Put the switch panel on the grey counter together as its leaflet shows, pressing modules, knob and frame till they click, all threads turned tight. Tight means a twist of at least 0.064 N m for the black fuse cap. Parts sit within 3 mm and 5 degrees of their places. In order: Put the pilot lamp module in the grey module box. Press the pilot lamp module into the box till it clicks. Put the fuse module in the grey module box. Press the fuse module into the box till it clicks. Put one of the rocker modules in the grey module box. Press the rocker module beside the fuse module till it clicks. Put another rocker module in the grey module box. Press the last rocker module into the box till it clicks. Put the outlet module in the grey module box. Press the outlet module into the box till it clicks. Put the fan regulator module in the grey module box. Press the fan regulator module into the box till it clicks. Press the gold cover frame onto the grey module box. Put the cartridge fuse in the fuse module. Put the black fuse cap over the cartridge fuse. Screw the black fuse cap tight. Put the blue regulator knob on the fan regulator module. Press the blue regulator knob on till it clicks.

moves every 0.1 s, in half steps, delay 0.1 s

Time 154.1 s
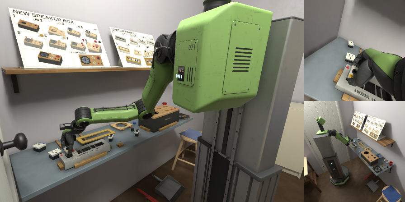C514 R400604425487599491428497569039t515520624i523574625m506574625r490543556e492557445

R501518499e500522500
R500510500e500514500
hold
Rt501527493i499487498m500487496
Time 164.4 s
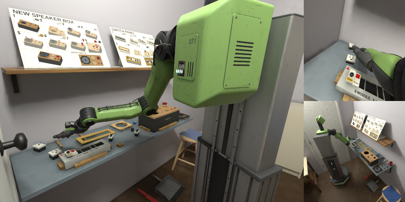C514 R401603425480597486426495567029t561602573i527641600m505652604r483643599e496552448

Rt487471515i490428526m500408505r504425516
Rt476459507i496428513m502408464r507404478
Rt469459495i500449499m503447449r506432450
Rt478473493i501477496r503476455
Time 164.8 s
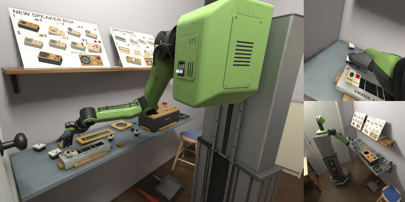C514 R401603425480597486426495567000t540567587i517563628m505549594r488549598e496552448

Rt488486497i501491498m500499491
Rt496496498m500499498
R500502500t499498499i500498499r500500498
R501510501t498498499i500498499m500500499
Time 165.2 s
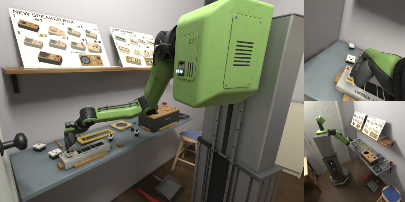C514 R401603425480597486426495567000t523546581i517549625m506544575r490541567e496552448

R503516503
R503516503499500499500i500498500
R501514501
R500518506
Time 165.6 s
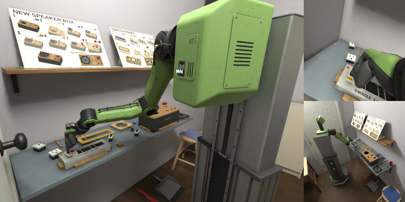C514 R401605426480597485426495567000t522545581i517546624m506544574r490541566e497553447

R501524511
Ri500502501
R503520508
Ri499505502
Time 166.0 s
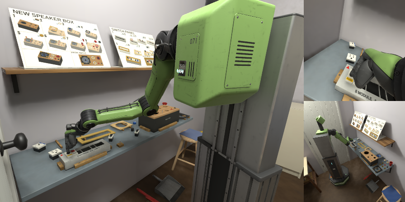C514 R400606426480597485426495567000t522545581i518544623m506544574r490541566e497553447

Ri498507502
hold
R502518507
R500520508500500497500i499506502
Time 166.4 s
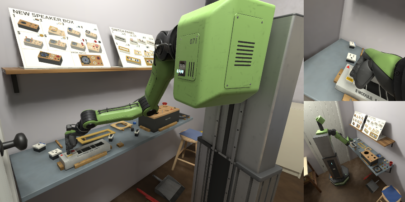C514 R401607426480597485426495567000t521544580i518544623m506544574r490541566e497553447

hold
Ri498508503
hold
Ri498510503
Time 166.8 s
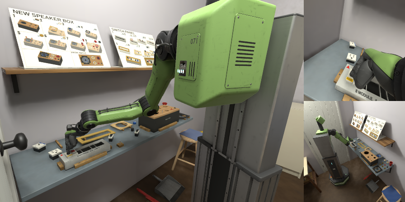C514 R400607426479597484426495567000t521544580i518543623m506544574r490541566e497553447

R502514507i498511504
R502492504503502497500
R500466503504502501500i498511504
R496446502503502506500i498511503
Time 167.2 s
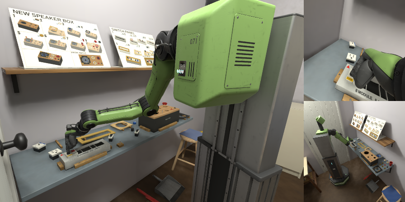C514 R401606426480597485426495567000t522544581i517547624m506544574r490541566e497553448

R497444497503502506500i500499500
R501466496503500503500i501494498
R500488497i501493498
hold
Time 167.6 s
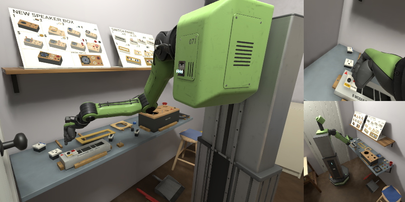C514 R400596426477596488427491568000t522545581i517550625m506544574r490541566e496550451

Ri500498500
R500500500i500499500
hold
Rt499500502i500504501m500500501
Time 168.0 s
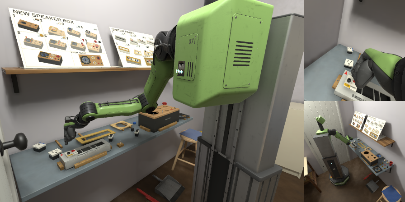C514 R400596426477596488427491568000t522545581i517548624m506544574r490541566e495550451

Rt499498518i499519504m499501514
Rt496480538i500539504m499515536
Rt495451538i503548499m500546546
Rt495448522i504533497m501558533
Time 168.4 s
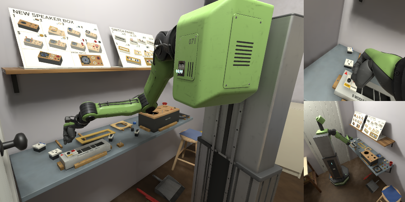C514 R400596426477596488427491568015t519534611i517578629m505551603r490541566e495550451

Rt498468505i504519496m501539512
Rt499486498i504508498m501521501
Rt500495499
hold
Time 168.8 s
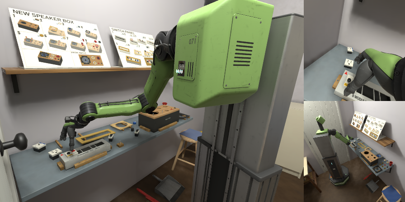C514 R400596426477596488427491568096t515490624i522605625m506604626r490541566e495550451

R501500501501496501500t500512501i501491501m500490499
R503502503502488504500t500511501i501486501
R504502504505480507500t500513500i500487500m500489499
R506500508508474510500t500511500i500489500m500488500
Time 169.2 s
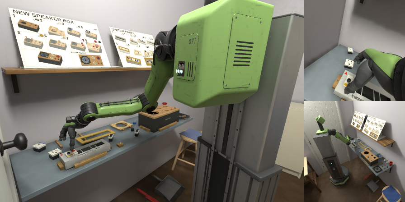C514 R400596427476596488424489565083t515498625i524596626m506597625r490541566e497549453

R508498512510470509500t500502500i500499500m500498500
R508498512513468506500t500514500i500492500m500492500r500500499
R506498511514470505500t500504500i500497500m500496500r500499500
R506498511514470505500t500503500i500496500m500495500
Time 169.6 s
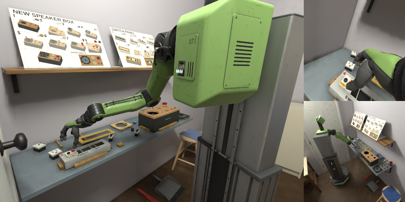C514 R402596429473596490412480543059t515511625i524585625m506586625r490541565e500542462

R508498512516470503500t500509499i500495500m500495500
R508498512517470502500t501522496i499488499m500490498r500500497
R508498512517470502500t500497500i500501500m500500501r500501500
R506500511517470502500m500503501
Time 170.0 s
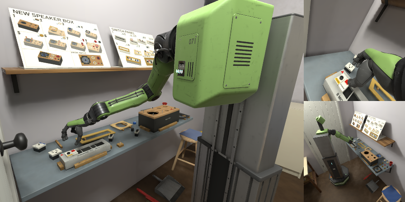C514 R403596432472596495406473519036t516525623i523576625m506578624r490540564e501535468

R508500510517470502500m500505501r500500502
R508498510517470502500
R509498511517470502500
R508498512517470502500
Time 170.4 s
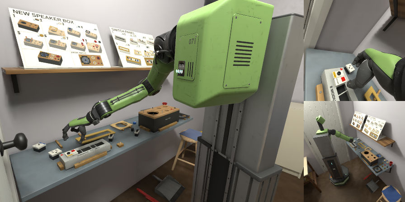C514 R404595435471596502405471494057t515511624i524583625m506583625r490540566e500528473

R506498511517470502500
R508500510518470500500
R510500509518470500500
R509498511518470500500
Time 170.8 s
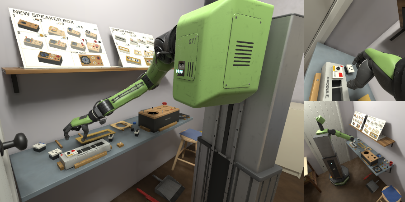C514 R406595437468595508409472468057t515511624i524583625m506583625r490540566e499521476

R509500511517470502500
R508500510517470502500
R509500511517470502500
R509500511517470502500
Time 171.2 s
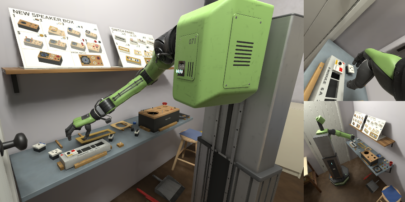C514 R407595440464593513420477445057t515511624i524583625m506583625r490540566e497515479

R511500512516470501500
R511500512516470501500
R511500512516470501500
R511500512516468501500
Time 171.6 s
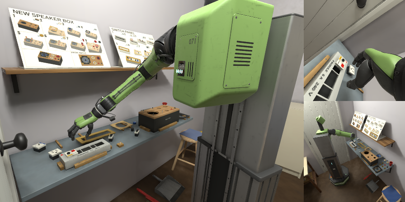C514 R409595442461591515433483428057t515511624i524583625m506583625r490540566e494510480

R509500514516468501500
R511500515513468501500
R512500516513468501500
R512500519513468501500
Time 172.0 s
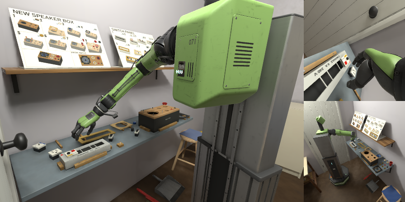C514 R412595446456588514455492411057t515511624i524583625m506583625r490540566e490502481

R514500521513468501500
R515500522511468499500
R517500526510468498500
R519500533510468498500
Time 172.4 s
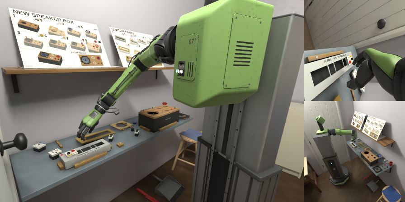C514 R414595450452587512475499403057t515511624i524583625m506583625r490540566e487498480

R524500545508466497500
R531498558505466494500
R538496572502474489500
R544494583499484486500
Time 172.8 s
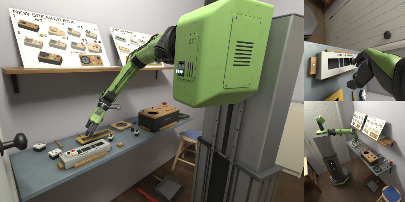C514 R420595461453588503503505400058t515511624i524583625m506583625r490540566e483493479

R548494587498494485500
R554494586496506483500
R551494575495512482500
R544494559495514485500
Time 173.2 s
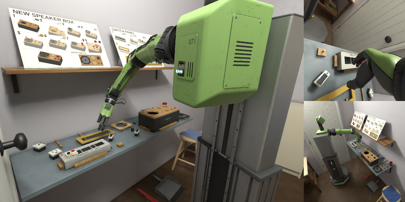C514 R431594479464593500505502400058t515511624i524583625m506583625r490540566e485494480

R529496537497510492500
R512500516
R503500503501502499500
hold
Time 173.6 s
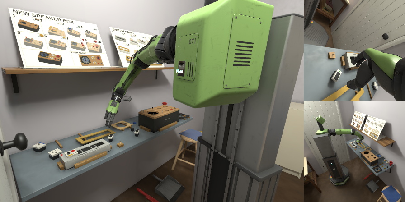C514 R437594486469595500500500400058t515511624i524583625m506583625r490540566e487495481

R499500499
R501502499500500500500
R507504495
R508504497500498500500
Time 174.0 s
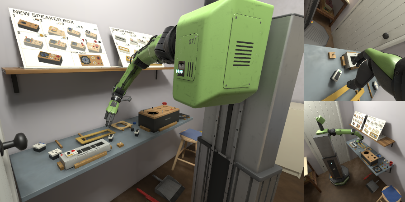C514 R437594486469595500499500400058t515511624i524583625m506583625r490540566e487495481

R504502498
hold
hold
R500504497
R501516499e500516500
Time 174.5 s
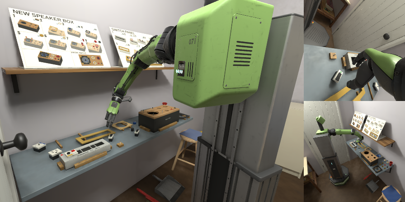C514 R438594486469595500500500400058t515511624i524583625m506583625r490540566e487495481

R500532500e500532500
R499546501e501544501
R499554501e503548500
R499554501e503546500
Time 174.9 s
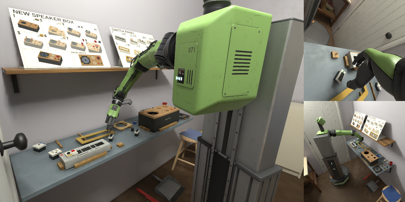C514 R438602485469595500500500400058t515511624i524583625m506583625r490540566e488504481

R499550501e501546501
R499548501e500544500
R497546500e500544500
R497536500e497542500
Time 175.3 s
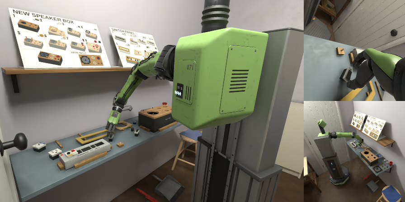C514 R438612485468595501499501400058t515511624i524583625m506583625r490540566e488511481

R499520501e496528499
hold
hold
hold
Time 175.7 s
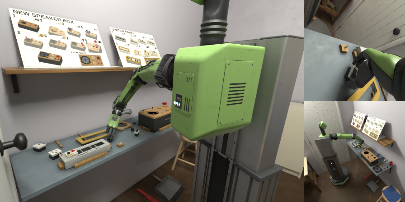C514 R438617486469595500500500400058t515511624i524583625m506583625r490540566e487517481

hold
Rt500502500i500499500m500499500
Rt500510500i500491500m500491500
Rt500512500i500488500m500488500
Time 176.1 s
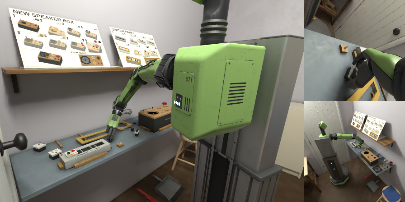C514 R438617486469595500500500400052t515514625i524580626m506580626r490540566e487517481

Rt500502500i500499500m500499500
Rt501512498i499495499m500495498r500500498
Rt502530491i498487497m500487495r500500497
Rt504543483i498477494m499479492r500500497
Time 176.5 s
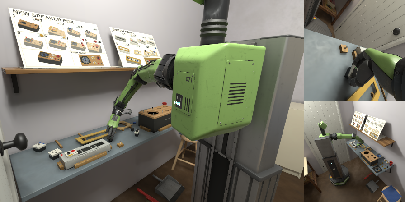C514 R438617486469595500500500400041t515520624i523576625m506576625r490540565e487517481

Rm499479492r500500497
Rt504542483i498475493m499476492r500500497
Rt504540484i498476494m499478493r500500497
Rt503536487i498479495m500480494r500501497
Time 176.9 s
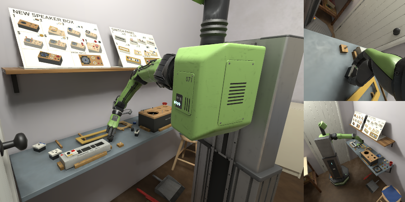C514 R438617486469595500500500400038t515521624i523575625m506575625r490540560e487517481

Rt503531489i499483496m500484495r500501497
R500494500t502525493i499487498m500487497r500501497
R500482500t501522494i499488498m499489497r500501498e500484500
R500468497t501520495i499489498e500468500
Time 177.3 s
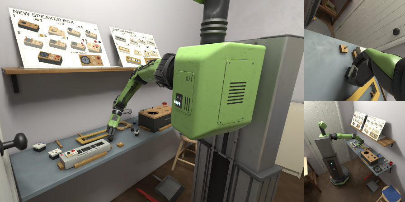C514 R438615486469595500500500400039t515521624i524575626m506575625r490542557e487516481

R500454497t501519496i499489498m499489497r500501499e499458499
R501444499r500501499e497454500
R501444499t502523494i499488497m500488496e497454500
R501450499t502527492i499487497m500487496e499456499
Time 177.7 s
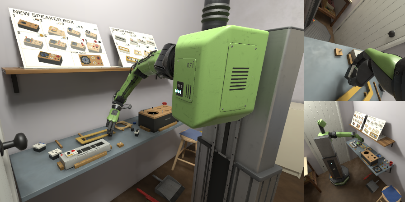C514 R438604486470595499501499400040t515520624i524574625m506574625r490543556e487506481

R501452499t502528492i499487497e500456500
R503452497t503530491i498486497m499486496e500456500
R503456497i498485497e500456500
R503466497e504460501
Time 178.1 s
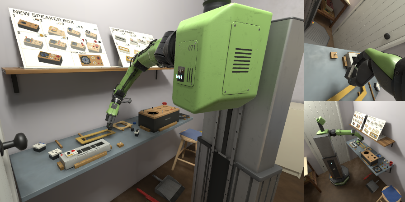C514 R438595486469595499500499400039t515520624i523574625m506574625r490543556e487496481

R503480500i499485497e503476500
hold
Rt502528492i499486497
hold
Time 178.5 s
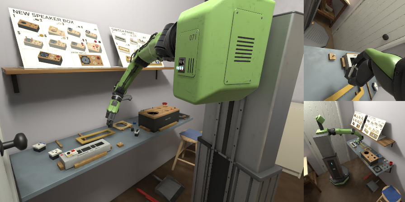C514 R438592486469595500500500400039t515520624i523575625m506574625r490543556e488493481

R499500499
Rt502527492m500487496
R490502499503504503500
R473506500506510505500
R456508501509518508500t502526493i499487497
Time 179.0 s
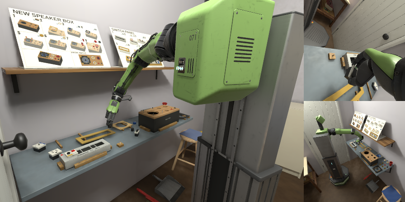C514 R437593486468595501499501400039t515520624i523575625m506575625r490543556e488493481

R444508503511524512500
R439506505512528514500
R441504506512530514500
R444502506509530514500
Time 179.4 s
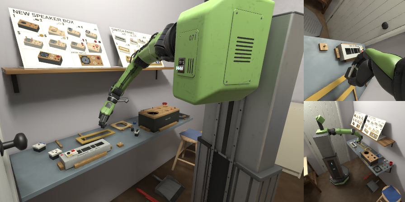C514 R424594487462591516479509403039t515520624i524574625m506575625r490543556e488495481

R446500506508530515500
R451500507506530514500
R455498508505532512500
R458496505505532512500
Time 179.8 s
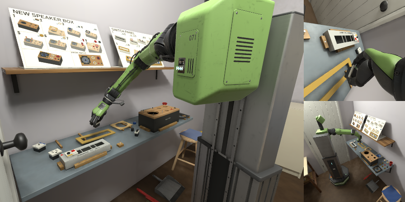C514 R414594489459586529459511409039t515520624i524574625m506575625r490543556e488497481

R461494505505532512500
R466494505502532513500
R471494506502530513500
R472494504501530511500
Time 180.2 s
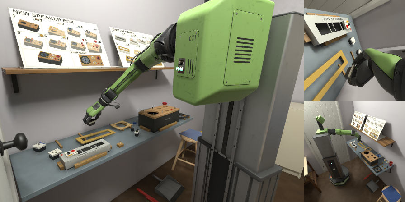C514 R406593491460582541438509422039t515520624i524574625m506575625r490543556e489500480

R475494504501532511500
R479494503498532511500
R482494502498532511500
R484494499498532511500
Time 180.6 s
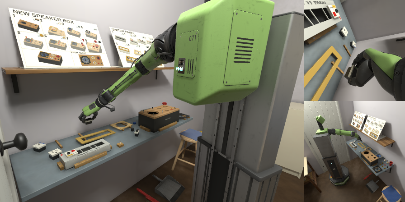C514 R400592492465579551419502442039t515520624i524574625m506575625r490543556e491505480

R487496499496532510500
R491498498495532509500
R493498496495532509500
R495498493495532509500
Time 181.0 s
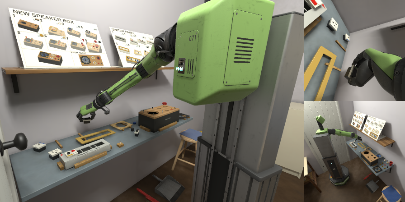C514 R398591492472578555408495461039t515520624i524574625m506575625r490543556e492509479

R498500490493532507500
R499502489493532507500
R502502486492532506500
R505502483492532506500
